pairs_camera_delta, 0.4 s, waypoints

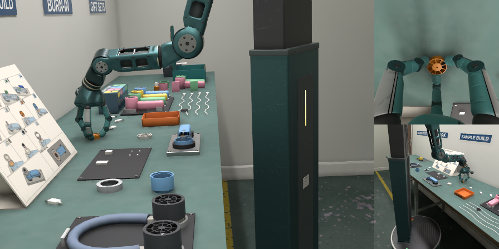R -300 30 1630, 5 98 21, 84 7 -54, 34, tips 0 -25 152, 23 13 152, -22 13 152. Base. Camera 379, -5 -98 -21

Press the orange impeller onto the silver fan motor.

position x=+0 y=-3 z=-1 rotation rx=-0.2 ry=-0.2 rz=-0.3 grip=-17 thumb thumb_x=+0 thumb_y=+19 thumb_z=-9 index index_x=-24 index_y=-14 index_z=-14 middle middle_x=+24 middle_y=-14 middle_z=-14 | base forward=+0 left=+0 turn_left=+0.0
